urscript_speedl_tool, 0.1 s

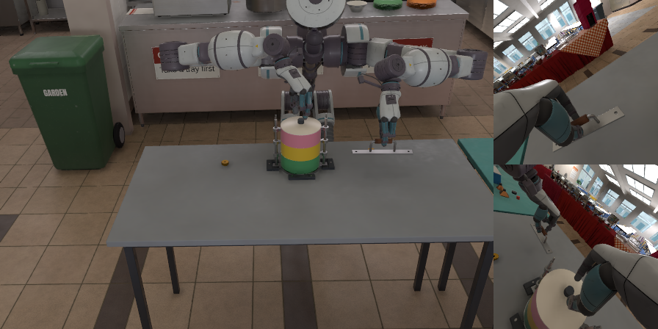R 163 769 1593, 2 100 -5, 48 -6 -88, 21, tips 21 29 153, 22 87 155, 9 54 86. L 453 842 1497, 0 100 -6, 4 6 100, 4, tips 21 -40 153, 24 -74 154, 9 -55 79. Camera 1001, -2 53 85, 100 4 0

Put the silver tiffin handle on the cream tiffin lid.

speedl(in_tool([-0.097, -0.062, -0.059, 0.00, 0.00, 0.00]), a=5) # right
rq_move(208) # right
set_thumb([0.000, 0.000, 0.000]) # right
set_index([0.000, 0.000, 0.000]) # right
set_middle([0.000, 0.000, 0.000]) # right
speedl(in_tool([0.207, 0.041, -0.139, -0.06, 0.01, -0.16]), a=5) # left
rq_move(255) # left
set_thumb([0.000, 0.000, 0.000]) # left
set_index([0.000, 0.000, 0.000]) # left
set_middle([0.000, 0.000, 0.000]) # left
